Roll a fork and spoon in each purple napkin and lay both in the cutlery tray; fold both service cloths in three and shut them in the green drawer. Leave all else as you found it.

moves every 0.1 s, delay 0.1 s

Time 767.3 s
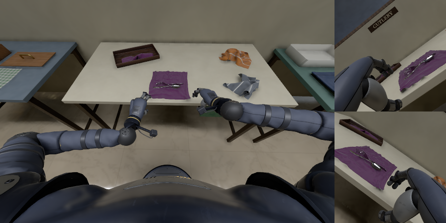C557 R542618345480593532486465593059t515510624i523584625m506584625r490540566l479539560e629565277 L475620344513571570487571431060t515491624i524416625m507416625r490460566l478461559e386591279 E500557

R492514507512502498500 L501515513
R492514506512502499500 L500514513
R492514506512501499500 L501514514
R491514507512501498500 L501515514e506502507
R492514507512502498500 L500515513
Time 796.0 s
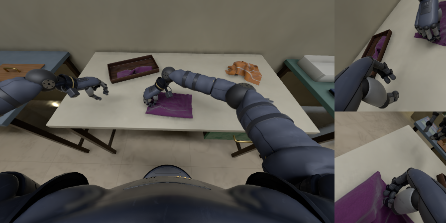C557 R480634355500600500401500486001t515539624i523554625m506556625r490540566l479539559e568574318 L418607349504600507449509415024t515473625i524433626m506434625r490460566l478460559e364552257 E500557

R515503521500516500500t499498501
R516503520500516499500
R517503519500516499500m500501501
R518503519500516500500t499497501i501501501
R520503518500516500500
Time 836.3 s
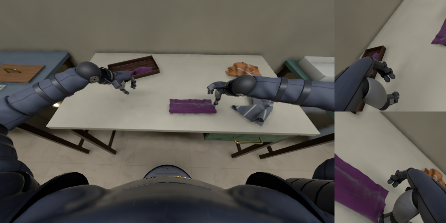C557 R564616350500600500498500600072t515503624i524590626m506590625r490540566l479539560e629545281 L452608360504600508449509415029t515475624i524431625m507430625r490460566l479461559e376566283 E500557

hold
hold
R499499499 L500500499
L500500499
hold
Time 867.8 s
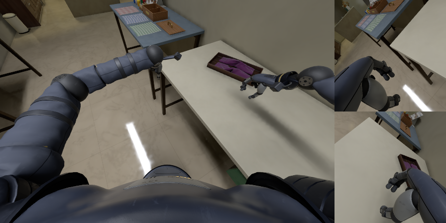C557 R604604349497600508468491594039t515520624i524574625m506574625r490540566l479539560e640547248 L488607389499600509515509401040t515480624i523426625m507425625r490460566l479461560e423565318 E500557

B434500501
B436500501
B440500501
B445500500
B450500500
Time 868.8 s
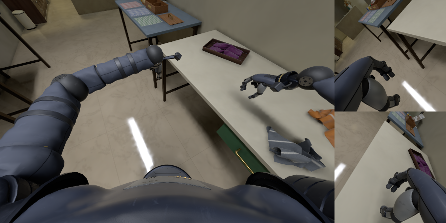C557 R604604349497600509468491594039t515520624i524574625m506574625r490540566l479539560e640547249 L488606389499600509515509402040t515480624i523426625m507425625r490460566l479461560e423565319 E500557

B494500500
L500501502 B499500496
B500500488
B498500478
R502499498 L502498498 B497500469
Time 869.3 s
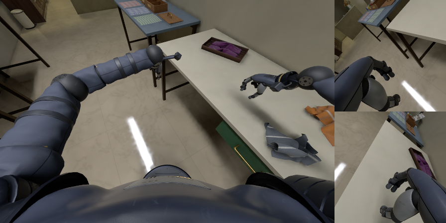C557 R604604349497600508468491594039t515520624i524574625m506574625r490540566l479539560e640547247 L489607389499600509515509401040t515480624i523426625m507425625r490460566l479461560e423565318 E500557

B497500460
R501499498 B496500453
L501501501 B496500446
R500500500 B495500440
R501500499 B495500434
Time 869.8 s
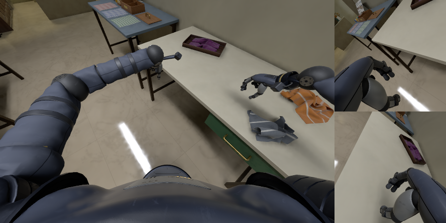C557 R604604349497600508468491594039t515520624i524574625m506574625r490540566l479539560e640547247 L489607389499600509515509401040t515480624i523426625m507425625r490460566l479461560e423565319 E500557

B494500430
B494500426
L500500500 B494500423
L500500500 B494500421
B493500420
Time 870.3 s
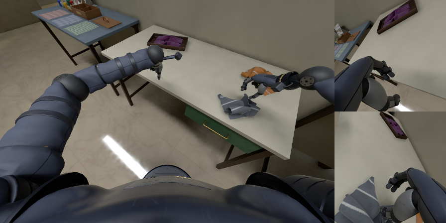C557 R605604349497600508468491594039t515520624i524574625m506574625r490540566l479539560e640547248 L489607389499600509515509401040t515480624i523426625m507425625r490460566l479461560e423565319 E500557

B493500421
B493500422
B494500425
B494500429
B495500434
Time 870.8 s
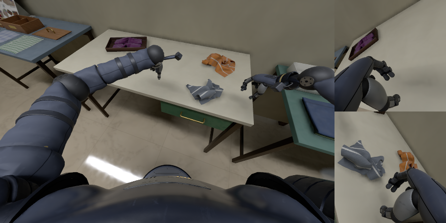C557 R604604349497600508468491594039t515520624i524574625m506574625r490540566l479539560e639547248 L489607389499600509515509401040t515480624i523426625m507425625r490460566l479461560e423565319 E500557

B495500439
B495500446
B496500454
L498500500 B497500462
R498500501 B498500470
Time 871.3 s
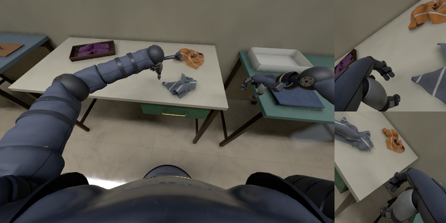C557 R604604349497600508468491594039t515520624i524574625m506574625r490540566l479539560e639547248 L489606389499600509515509402040t515480624i523426625m507425625r490460566l479461560e423565319 E500557

L498500500 B498500479
B499500488
R498499500 L498500500
hold
R499500501
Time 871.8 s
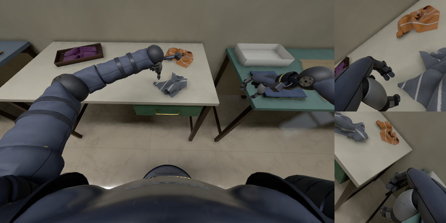C557 R604604349497600508468491594039t515520624i524574625m506574625r490540566l479539560e639547248 L489606389499600509515509402040t515480624i523426625m507425625r490460566l479461560e423565319 E500557

hold
hold
hold
R486504499504500501500t500493500i500506500m500506500 L495502492504504499500t500505500i500495500m500495500
R471508499508499503500t500490500i500510500m500510500 L491504485508507499500
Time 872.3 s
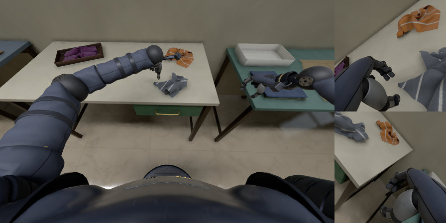C557 R604604349497600508468491594039t515520624i524574625m506574625r490540566l479539560e639547248 L488607389499600509515509401040t515480624i523426625m507425625r490460566l479461560e423565319 E500557

R465509498509499504500t500491500 L488505481509508499500
R466509498510499504500 L489504481509508499500
R467510498510498504500 L490505482508508498500
R468511498509498504500 L491505483508509498500
R467510499509499504500 L490505482508509499500
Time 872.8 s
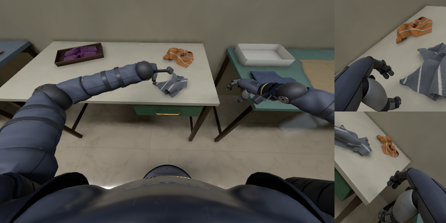C557 R587609349490596525467473590059t515510624i524584625m506584625r490540566l479539560e640548249 L483609380504597525501525403049t514485624i523421625m507420625r490460566l479461560e407569311 E500557

R466509499509499504500 L489505482509508499500
R466510498510499504500 L489504483509508498500e475503480
R467510499510499504500 L489505482508508499500
R468509499510499504500 L490505482508508499500
R467509499510499504500 L490505483509509498500
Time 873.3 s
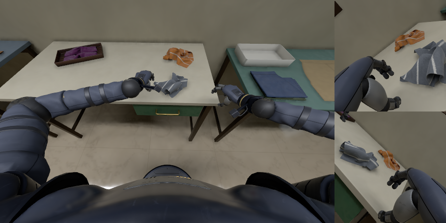C557 R568614349483590541467456583059t515509624i524584625m506584625r490540566l479539560e638552258 L478611371511591539486540410049t514485624i523421625m507420625r490460566l479461560e393572300 E500557

R467509499510499504500 L489505482509509498500
R466509499509498504500 L489505482509508499500
R467510499509499503500 L490505483508508499500
R468511499510499503500 L490506483508508499500
R467510499510499504500 L489505483509508498500
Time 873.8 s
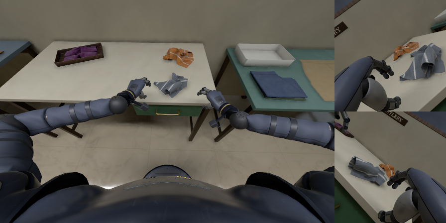C557 R549619349476580556469439573059t515509624i524584625m506584625r490540566l479539560e633565268 L472614362521583551473555421049t514485624i523421625m507420625r490460566l479461560e382575286 E500557

R469509499509499504500e483525518 L490504484508508498500
R481506499506499502500 L494503490505505499500
R494502500 L498502497
hold
hold
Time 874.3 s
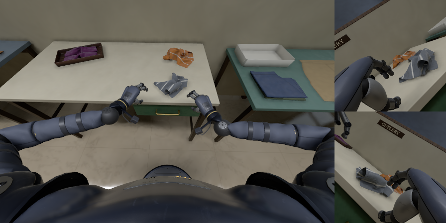C557 R536623349471570565471429564059t515509624i524584625m506584625r490540566l479539560e627575275 L469616355528576558467565431049t514485624i523421625m507420625r490460566l479461560e376577276 E500557

hold
hold
R500500500
hold
R501501500
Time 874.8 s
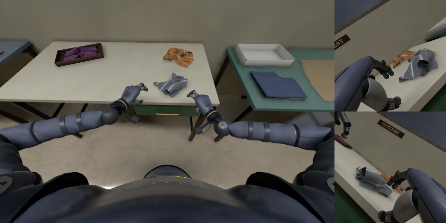C557 R536623349471570565471429564059t515509624i524584625m506584625r490540566l479539560e627575275 L469616355528576558467564431049t514485624i523421625m507420625r490460566l479461560e376577276 E500557

hold
R500500500
hold
R495500502498501500500t500494500i500506500m500506500 L499500511498501498500t501491500i500508500m500508500e501496506
R487500506496503499500 L497502531494502494500t501488500i500512500m500512500e504495513
R481500509495504498500 L495504544492503491500t500492500i500508500m500508500e508497517
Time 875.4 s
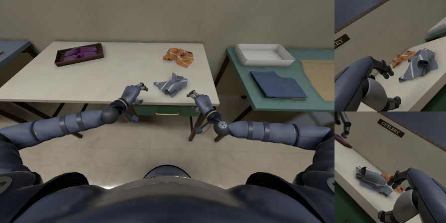C557 R536623350472571564472430565062t515508624i524586625m506586625r490540566l479539560e626575276 L468615357529577557467564430046t515483624i523423626m507422625r490460566l479461560e376576277 E500557

R481501510495505498500 L495505545491503489500t500495499i500502499m500502499r500500499l500499499e510498519
R482502509495505498500 L496505542491503489500t499500500i500503500m500503500l500499500
R483501508495505498500 L496505539491503490500t500501500i500501500m500501500
R484502507494505499500 L497505536491503490500t500495499i500504499m500503499r500500499l501500499
R485503507494505499500 L497506534491503490500t500498500i500501500m500502500r500500501l501500500
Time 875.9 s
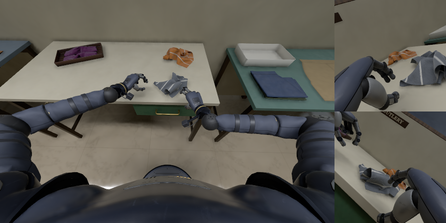C557 R526624354480578559476438574071t515504624i524590625m506590625r490540566l479539560e617579287 L467618380547578541474557422028t515475624i523432625m507432625r490460566l478460559e383575288 E500557

R486503508495505498500e482501518 L497508531491503490500t500496500i500502500m500502500r500501500
R487504508495504498500 L498507528492503490500t501491498i500505499m499505499r500500498l500500498
R489504507495504499500 L498508525492503490500t500499500i500501500m500501500r500499500l500501500
R490505507495505499500 L498508521491503490500t500503501i500498501m500499501r500500501
R491505507495505498500 L499508517491503490500
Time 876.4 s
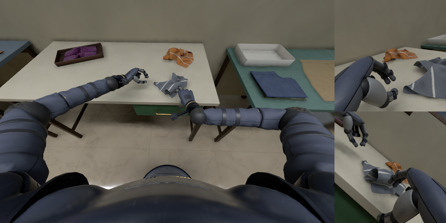C557 R519627358487584552481446582071t515504624i524590625m506590625r490540566l479539560e608581296 L467622396565572524479547414015t516467623i523437624m506436624r490460565l479461558e393574299 E500557

R492505506494505498500 L499509513491502490500t500503501l500500501
R493505506494505498500 L500509510493501492500m500499500
R494505506495505498500 L502508507
R495506506496504499500 L506509504
R496507505 L510510503
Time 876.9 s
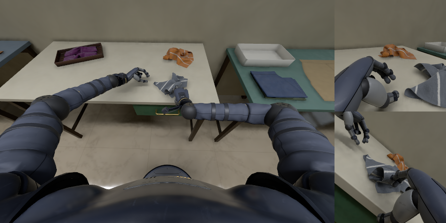C557 R515630362494590543488456589071t515504624i524590625m506590625r490540566l479539560e599582302 L467627403576564512482538409024t515472624i523434626m506434625r490460566l479461560e404576306 E500557

R498509504 L512511503
R499511504e496502501 L514510502
R499509503 L511508501
R499504501 L505504500
hold
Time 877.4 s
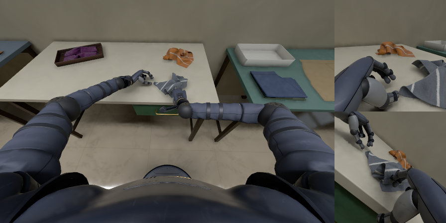C557 R513635364495591542489458590071t515504624i524590625m506590625r490540566l479539560e596584303 L473632404576564512482538409024t515473624i523434626m506433625r490460566l479461560e411580308 E500557

hold
hold
hold
L505500501
L510500501
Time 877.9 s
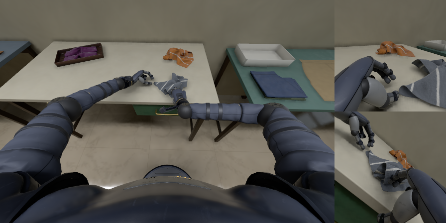C557 R513635364495591542489458590071t515504624i524590625m507590625r490540566l479539560e596584303 L474633404576564512483538409024t515473624i523434626m506433625r490460566l479461560e411581308 E500557

L513500501
L513500500
L513500500
L512500501
L512500501
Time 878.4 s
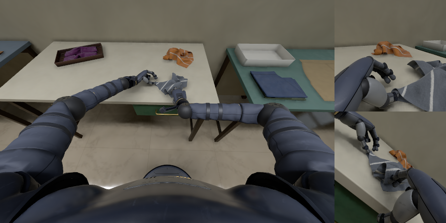C557 R513635364495591542489458590071t515504624i524590625m506590625r490540566l479539560e596584303 L481633404576564512482538409024t515473624i523434626m506433625r490460566l479461560e414581309 E500557

L511500501
L507500500
hold
hold
hold
L500501499t500497499i500502499m500501499
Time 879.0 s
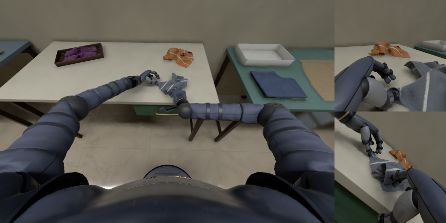C557 R513635364495591542489458590071t515504624i524590625m507590625r490540566l479539560e596584303 L485633405576564512482538409024t515473624i523434626m506433625r490460566l479461560e416582310 E500557

L500501498t501491498i500505499m500504499r500500498l500499498
L499501498t500496500i500504500m500504500r500499500l500499500
L499500498i500503501r500500501
L499500498t499500501i500504500m500504501r500500501
L499501498t500497501i500505500m500504501
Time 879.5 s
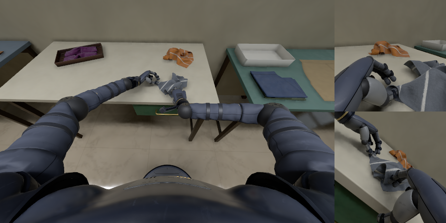C557 R513635364495591542489458590071t515504624i524590625m506590625r490540566l479539560e596584303 L484633404576564512482538409015t515468624i523438626m506437625r490460566l478460559e416582310 E500557

L500501498t500496500i500505500m500505500
L500500498t500495500i500505500m500506500
Lt500495500i500506500m500506500
L500500499t500495500i500506500m500506500
Lt500495500i500506500m500506500
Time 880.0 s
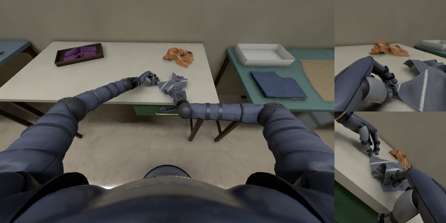C557 R513635364495591542489458590071t515504624i524590625m506590625r490540566l479539560e596584303 L484633403575564512483538409002t515462625i524446626m506445626r490460566l478460560e415582309 E500557

Lt500494500i500506499m500506500
Lt500492499m500506499
Lt500490497i498505498m499506497
Lt502478492i496510496m498512493r500500497l501500498
Lt503468486i495514494m498517490
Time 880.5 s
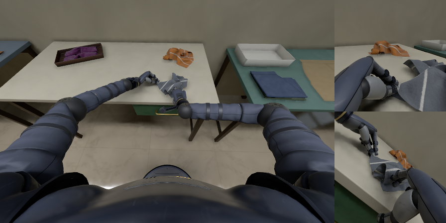C557 R513635364495591542489458590071t515504624i524590625m506590625r490540566l479539560e596584303 L484634403576564512483538409000t515462626i524451625m507449627r490460566l478460560e414582309 E500557

Lt504466484i495515493m498517490r500500497l501500497
Lr500500497
Li495513494r500500497l500500498
Lr500500497l500500498
Lr500500497l500500498
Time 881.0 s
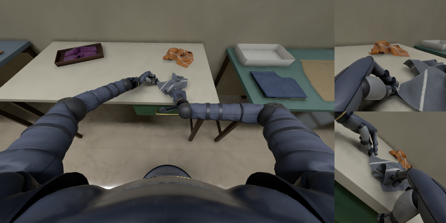C557 R513635364495591542489458590071t515504624i524590625m506590625r490540566l479539560e596584303 L484634403576564512483538409000t514460625i524453625m507451626r490460561l479460556e414582309 E500557

L501500500l500499498
Lr500499497l500499498
Ll500499498
Ll500499498
Lr499499499
R500502500 Ll500499499
R499505500 Lr500499499
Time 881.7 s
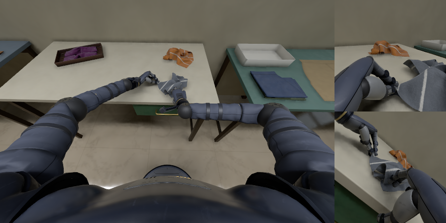C557 R513635364495591542489458590071t515504624i524590625m506590625r490540566l479539560e596584303 L484634403576564512482538409000t514460625i524453625m507451626r490459557l478459552e415582309 E500557

R498507500 Lr500498499
R499507500
R500506500
R500505500
R500504500
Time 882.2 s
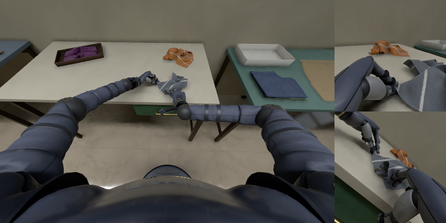C557 R513639364495591542489458590071t515504624i524590625m506590625r490540566l479539560e595586302 L484634403576564512482538409000t514460625i524453625m507451626r490457556l478458551e415582309 E500557

R500504500
R500504498503500500500t500503500i500498500m500498500
R500505496507501501500t500511500i500494500m500494500r500500498l500500498
R499506492510501501500t500504500i500497500m500498500r499500500l500500499e498511494
R499506489511501501500t501512499i500492500m500492499r500500498l500500499
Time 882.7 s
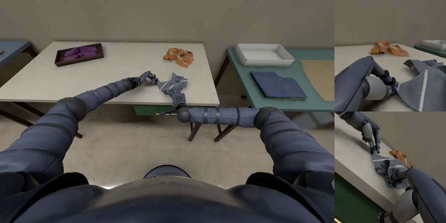C557 R513640364495588547490453587067t515507625i524589625m506590625r490540566l479539559e594589301 L484634403576564512482538409000t514460625i524453625m507451626r490457556l478458551e415582309 E500557

R499506488510502501500t500496500i500499500m500498500r500500501l500500501
R499506488510502501500
R499506488510501501500t499496500i500497500m500497500
R499505490510500501500m500495500
R500505491509500501500t500501500i500495500m500494500
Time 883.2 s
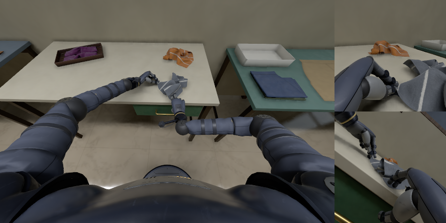C557 R512642359494576564493435576064t515508625i524588625m507588625r490540566l479539559e593596297 L484633403576564512482538409000t514460625i524453625m507451626r490457556l478458551e415582309 E500557

R500505491508500501500i500495500
R500505492508500501500i500495501
R500505492508500500500m500495500e495506497
R500504492508500500500
R500504492508500501500i499495500m499495500
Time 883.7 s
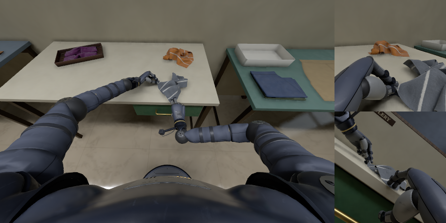C557 R512643355493564577494423564061t515509624i524586626m507585625r490540566l479539559e591600294 L484633403576564512482538409000t514460625i524453625m507451626r490457556l478458551e415582309 E500557

R500504494506500501500
Ri499496500
Rm500497500
hold
hold
R500501500503500500500t500502500
